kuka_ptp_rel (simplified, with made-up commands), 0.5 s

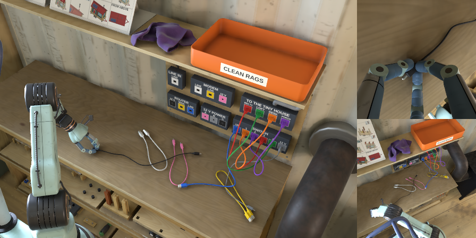R joints -43 43 99 134 -59 33, 409 224 18, 21 -55 -81, -74 -63 24, 7, tips 0 -14 146, 6 3 144, -11 9 146. Torso joints 283. Base. Camera -348 -690 1298, 61 37 -70, 51 -86 0

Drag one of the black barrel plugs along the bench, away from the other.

PTP_REL {A1 0.13, A2 -1.34, A3 0.41, A4 0.31, A5 -0.58, A6 -0.81}
GRIP(34.7)
SET_thumb({thumb_x 0.0, thumb_y -16.9, thumb_z -0.1})
SET_index({index_x 14.2, index_y 9.0, index_z 2.0})
SET_middle({middle_x -11.6, middle_y 4.7, middle_z 0.4})
